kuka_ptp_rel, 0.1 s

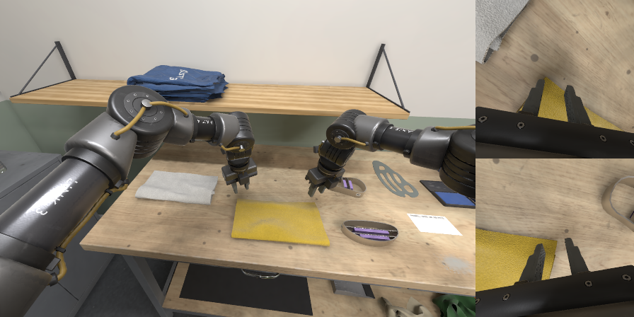R joints 99 21 -108 70 -70 5 -66, 674 -226 217, 20 2 -98, 43 -90 7, 34. L joints 106 -3 -128 65 -54 20 10, 667 48 216, 21 -4 -98, 44 -89 13, 34. Torso joints 745. Base. Head 6 34. Camera 138 8 712, 82 8 -57, 10 -100 0

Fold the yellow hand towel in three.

R: PTP_REL {A1 -0.69, A2 0.62, A3 1.02, A4 0.54, A5 -0.11, A6 -0.63, A7 3.79}
L: PTP_REL {A1 -0.11, A2 0.17, A3 -0.18, A4 0.40, A5 0.45, A6 0.07, A7 -3.53}
